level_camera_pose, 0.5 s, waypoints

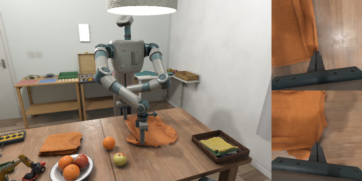R 44 677 946, 0 100 0, 13 0 -99, 2. L -89 698 1313, 4 100 2, -95 5 -30, 2. Base. Camera 712, 0 32 95, 100 0 0
R511669487500600500513500401002 L478674578504600502405505470002 B500500500

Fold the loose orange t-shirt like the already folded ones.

R511667486500600500495500400000 L478672578504600501405504470000
